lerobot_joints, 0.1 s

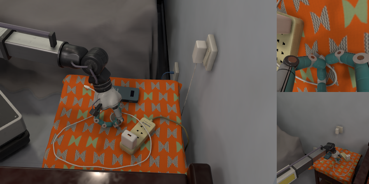R joints -32 146 158 -15 -70 -142, 779 395 564, 41 -2 -91, -91 4 -41, 6, tips 0 -2 129, 14 5 132, -14 5 132. Torso joints 308. Camera 1221 9 1382, -45 50 -74, 69 72 6
{"j1.pos": -32.5, "j2.pos": 146.4, "j3.pos": 157.5, "j4.pos": -14.5, "j5.pos": -70.3, "j6.pos": -142.3, "grip.pos": 4, "thumb_x.pos": 0.0, "thumb_y.pos": -2.3, "thumb_z.pos": 128.6, "index_x.pos": 14.2, "index_y.pos": 5.4, "index_z.pos": 132.2, "middle_x.pos": -14.4, "middle_y.pos": 5.2, "middle_z.pos": 131.7, "t1.pos": 308.4}

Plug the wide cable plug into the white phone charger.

{"j1.pos": -32.5, "j2.pos": 146.4, "j3.pos": 157.6, "j4.pos": -14.5, "j5.pos": -70.3, "j6.pos": -142.3, "grip.pos": 0, "thumb_x.pos": 0.0, "thumb_y.pos": -2.9, "thumb_z.pos": 128.4, "index_x.pos": 5.6, "index_y.pos": 3.7, "index_z.pos": 127.3, "middle_x.pos": -6.4, "middle_y.pos": 3.7, "middle_z.pos": 127.0, "t1.pos": 320.2}
